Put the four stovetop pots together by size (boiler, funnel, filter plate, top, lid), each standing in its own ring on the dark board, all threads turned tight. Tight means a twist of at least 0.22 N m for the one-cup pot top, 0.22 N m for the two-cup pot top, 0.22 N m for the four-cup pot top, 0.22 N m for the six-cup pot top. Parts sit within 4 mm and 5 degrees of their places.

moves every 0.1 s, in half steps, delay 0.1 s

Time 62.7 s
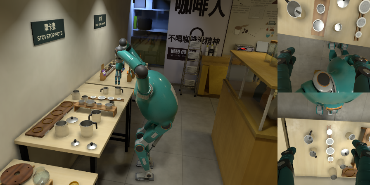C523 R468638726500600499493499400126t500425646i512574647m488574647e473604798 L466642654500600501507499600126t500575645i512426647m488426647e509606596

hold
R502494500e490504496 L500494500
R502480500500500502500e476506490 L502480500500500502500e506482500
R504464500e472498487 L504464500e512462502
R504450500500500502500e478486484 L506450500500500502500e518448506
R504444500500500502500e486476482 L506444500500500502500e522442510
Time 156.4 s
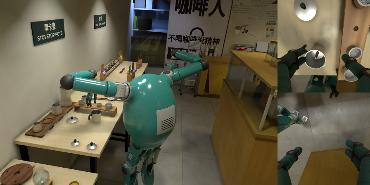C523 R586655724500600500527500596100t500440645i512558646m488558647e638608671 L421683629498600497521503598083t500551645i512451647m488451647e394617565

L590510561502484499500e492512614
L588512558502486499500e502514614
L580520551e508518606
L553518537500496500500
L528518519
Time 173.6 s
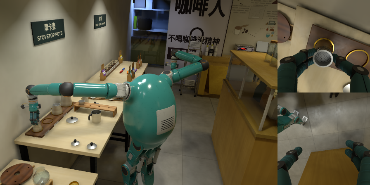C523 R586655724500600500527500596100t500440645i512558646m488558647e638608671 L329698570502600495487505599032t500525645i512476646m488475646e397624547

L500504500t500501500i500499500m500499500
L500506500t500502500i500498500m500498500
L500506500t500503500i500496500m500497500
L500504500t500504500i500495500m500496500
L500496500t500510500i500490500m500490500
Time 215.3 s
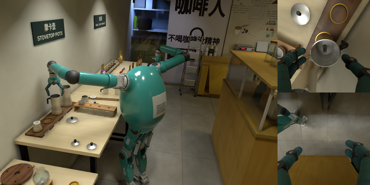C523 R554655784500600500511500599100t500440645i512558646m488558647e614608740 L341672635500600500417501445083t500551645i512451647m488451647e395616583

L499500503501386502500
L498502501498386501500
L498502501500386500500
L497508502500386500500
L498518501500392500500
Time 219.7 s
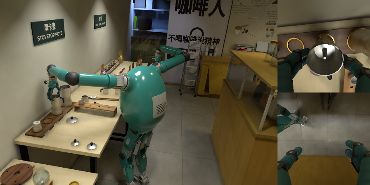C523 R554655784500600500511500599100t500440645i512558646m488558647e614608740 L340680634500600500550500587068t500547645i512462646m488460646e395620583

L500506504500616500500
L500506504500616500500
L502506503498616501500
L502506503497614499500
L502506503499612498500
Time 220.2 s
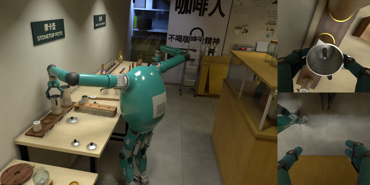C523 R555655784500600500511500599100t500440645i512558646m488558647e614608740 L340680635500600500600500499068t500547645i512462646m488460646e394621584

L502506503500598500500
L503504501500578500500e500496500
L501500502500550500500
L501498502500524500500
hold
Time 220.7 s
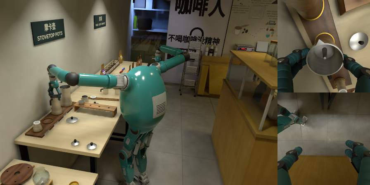C523 R554655784500600500511500599100t500440645i512558646m488558647e614608740 L340680635500600500582500443068t500547645i512462646m488460647e395621583

L500498500500502500500
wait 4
Lt500487499i500511499m500511499
Lt500499500i500501500m500501500
Lt500502500i500499500m500499500
L500496500500496500500t500502500i500497500m500497500
L500488500500486500500t500503500i500496500m500496500
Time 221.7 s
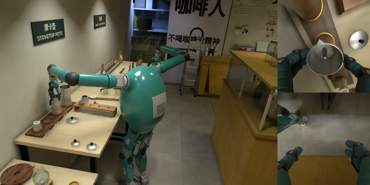C523 R554655784500600500511500599100t500440645i512558646m488558647e614608740 L340680635500600500582500442072t500549645i512460646m488458647e395620583

L500478500500468500500t500505500i500490500m500492500
L499472498500434500500i500491500
L498472497500402500500t500501500i500494500
L496482498500386500500t500498500
L499494498500382500500
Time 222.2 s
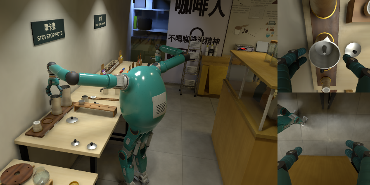C523 R554655784500600500511500599100t500440645i512558646m488558647e614608740 L340673635500600500600500496085t500553645i512451647m488451647e395619584

L501502497500382500500
L500502496500382500500e502492499
L500502496500382500500
L501500497500382500500
L502500496500382500500
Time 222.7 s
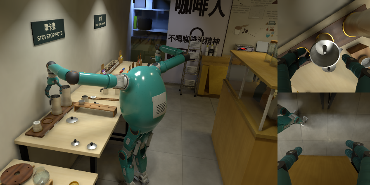C523 R554655784500600500511500599100t500440645i512558646m488558647e614608740 L340673634500600500549500587083t500551645i512451647m488450647e395618584

L503500498500382500500
L502500499499382503500
L502502499498382501500
L504510500500382500500
L504520500500388500500e502496499
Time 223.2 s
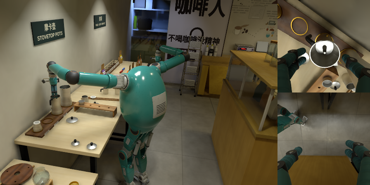C523 R554655784500600500511500599100t500440645i512558646m488558647e614608740 L341674634500600500445500584083t500551645i512451647m488450647e395618583

L502528499500416500500
L501528502501448502500
L501524502500476500500
L500508500500492500500
hold
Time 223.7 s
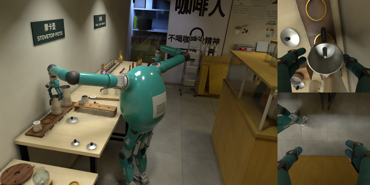C523 R554655784500600500511500599100t500440645i512558646m488558647e614608740 L341680634500600500409500542083t500551645i512451647m488450647e395618583

hold
Lt500495500i500504500m500504500
L500500500500502500500t500494500i500505500m500505500
Li500505500
Lt500501500i500505500m500505500
Li500505500m500505500
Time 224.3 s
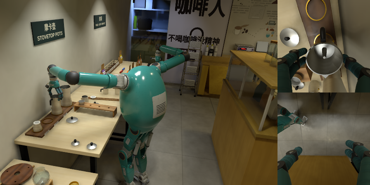C523 R554655784500600500511500599100t500440645i512558646m488558647e614608740 L341680634500600500410500543075t500547645i512455647m488455647e395618583

Li500505500m500505500
Li500505500m500505500
Li500505500m500505500
Lt500498500i500501500m500501500
Lt500488500i500506499m500506499
L498504501500506500500t500478498i500513498m500513498
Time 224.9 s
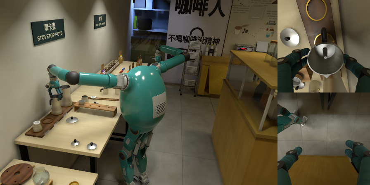C523 R554655784500600500511500599100t500440645i512558646m488558647e614608740 L341680634500600500410500543072t500550645i512460647m488460647e395618583

L497508499500516500500t500471497i500519497m500519497
L499510498500538500500i500519497m500519497
L499512498500564500500t500473496i500521496m500521496
L499514498499586498500
L497516499499600498500t500473496i500521497m500521497
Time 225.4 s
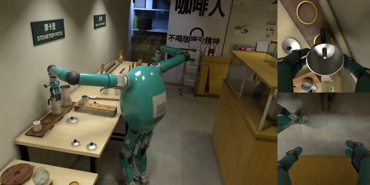C523 R555655784500600500511500599100t500440645i512558646m488558647e614608740 L341680634500600500437500577069t500547645i512461646m488461646e395619583

L497520499499606498500
L497522499500606500500
L497522499499606498500
L497522499499606498500
L497520499499606498500e498504501
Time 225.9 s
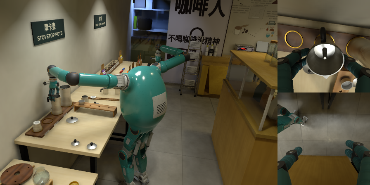C523 R555655784500600500511500599100t500440645i512558646m488558647e614608740 L340681634499600500527500596069t500547645i512461646m488461646e395620583

L497520499499606498500e498500504
L498520501497606499500
L498520501497604499500
L498520501499590498500
L498520501499572498500
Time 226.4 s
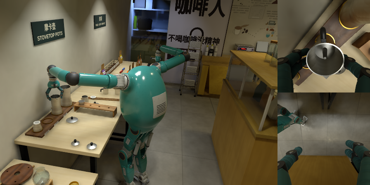C523 R555655784500600500511500599100t500440645i512558646m488558647e614608740 L340681635499600501593500536069t500547645i512461646m488461646e395620583

L499520498497558499500
L499520498497548499500
L499520498499540498500
L499520498499536498500
L499520498497532499500
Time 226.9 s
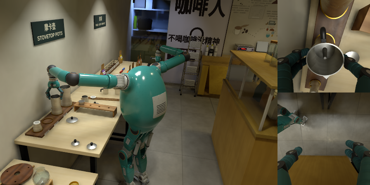C523 R555655784500600500511500599100t500440645i512558646m488558647e614608740 L340681635500600501600500494069t500547645i512461646m488461646e394621584

L499520498497530499500
L499520498499530498500
L499520498499530498500
L499520498499530498500
L499520498499528498500
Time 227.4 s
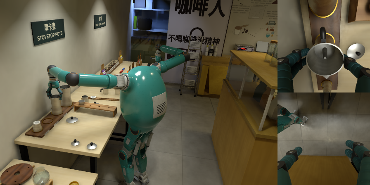C523 R555655784500600500511500599100t500440645i512558646m488558647e614608740 L340681635500600501595500469069t500547645i512461646m488461646e394621584

L499520498499522498500
L497502499500492500500
hold
L497504499500494500500
hold
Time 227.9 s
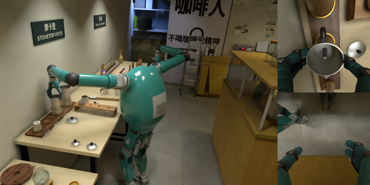C523 R554655784500600500511500599100t500440645i512558646m488558647e614608740 L340681635500600501595500468069t500547645i512461646m488461646e394621584

hold
L497502499t500486499i500510499m500510499
L497500499500498500500t500501500i500501500m500501500
Lt500502500i500499500m500499500
L500500500t500502500i500497500m500497500
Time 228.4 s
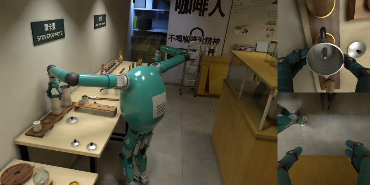C523 R554655784500600500511500599100t500440645i512558646m488558647e614608740 L340680635500600501595500469073t500550645i512460647m488459646e394621584

Lt500502500i500496500m500496500
Lt500506500i500488500m500489500
Lt500507500
Lt500504500i500492500
Lt500499501
Lt500497500
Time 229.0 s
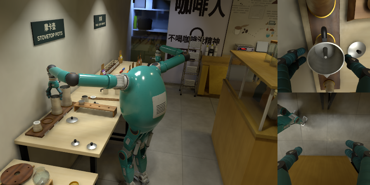C523 R554655784500600500511500599100t500440645i512558646m488558647e614608740 L340680635500600501595501469088t500554645i512449647m488449646e394621583

Lt500497500
L500492500
L500480500500498500500
L500472500
L500472500
L500482500
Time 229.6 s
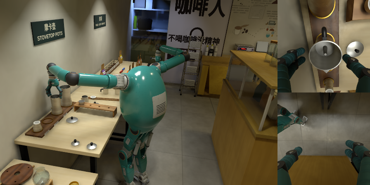C523 R554655784500600500511500599100t500440645i512558646m488558647e614608740 L340675635500600501595501470087t500553645i512449647m488449646e395620584

L500494500
L500500500
hold
L501500502t500498500i500502500m500503500
L518490508500498500500t500495500i500505500m500505500
L543478515500494500500m500505500
L570472522500474500500i500505500m500505500
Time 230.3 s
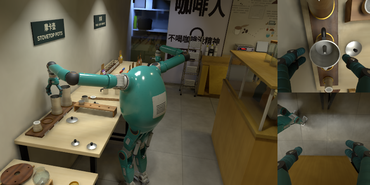C523 R554655784500600500511500599100t500440645i512558646m488558647e614608740 L344672637500600501596501471080t500549645i512452647m488452646e396618582

L591474531500452500500t500498500i500505500m500505500
L599482541500438500500t500498500
L599490545500430500500t500498500
L590504557499424498500t500497500
L575518572500424500500t500499500i500502500m500502500
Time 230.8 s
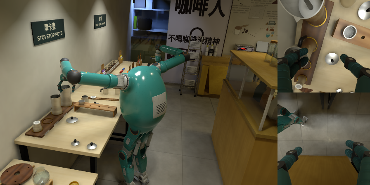C523 R554655784500600500511500599100t500440645i512558646m488558647e614608740 L367667646498600500598502520073t500547645i512456647m488457646e398615579

L559534584500424500500t500495500i500505500m500505500e467516555
L548544588502424499500t500498500i500501500m500500501e465518568
L535550590502424499500i500499500m500499500
L528554590500424500500
L520558592500424500500
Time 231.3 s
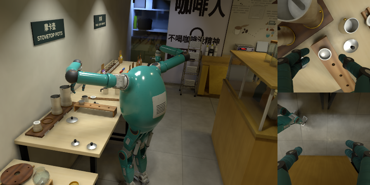C523 R554655784500600500511500599100t500440645i512558646m488558647e614608740 L380678669499600499562501578068t500544645i512458647m488458647e389621598

L515560592500424500500
L511560588500436500500
L509556580501450502500
L504542560501470502500
L502526536501488502500
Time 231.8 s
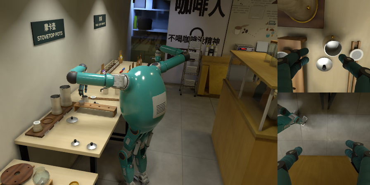C523 R554655784500600500511500599100t500440645i512558646m488558647e614608740 L384693693500600498510502600069t500544645i512457647m488457647e385631620

L502512515
hold
hold
L497508499t500497500i500502500m500503500
L495516498t500495500i500505500m500505500
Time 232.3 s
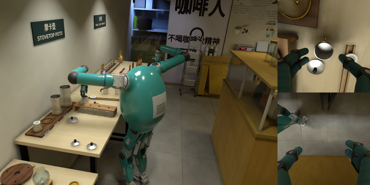C523 R554655784500600500511500599100t500440645i512558646m488558647e614608740 L384696696500600498507502600068t500543645i512457647m488458647e385632622

L497524499m500505500
L498524501502500499500t500495500i500505500m500505500
L500522500t500495500i500505500m500505500
L500516500t500495500i500505500m500505500
L500510500t500495500i500505500m500505500
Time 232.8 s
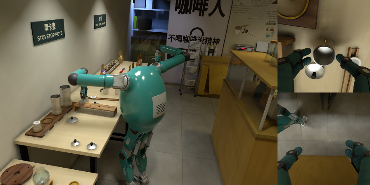C523 R554655784500600500511500599100t500440645i512558646m488558647e614608740 L384702696500600499507501600054t500536645i512464647m488465647e385635622

Lt500495500i500505500m500505500e499494503
Lt500501500i500505500m500505500
Lt500501500i500505500m500501500
Lt500497500i500502500m500502500
Lt500488498i500505499m500505499
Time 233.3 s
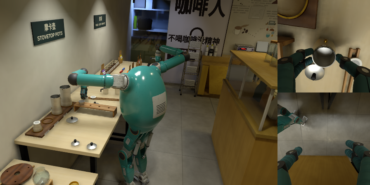C523 R554655784500600500511500599100t500440645i512558646m488558647e614608740 L384703696500600499507501600049t500535645i512469647m488468647e385635622

L500496500t500482496i500509498m500510498
L500482500t500482495i500512497m500513497
L500462500t500483496i500514497m500514497
L501434493t500483496
L505410484
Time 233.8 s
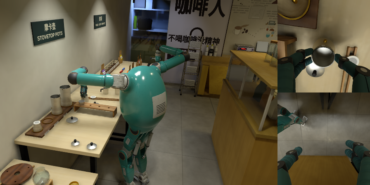C523 R554655784500600500511500599100t500440645i512558646m488558647e614608740 L384695695500600499507501600046t500532645i512469647m488468647e385631621

L508404466m500514497
L511410446498498501500
L514430423497496499500
L518450407499494498500
L519472395499492498500
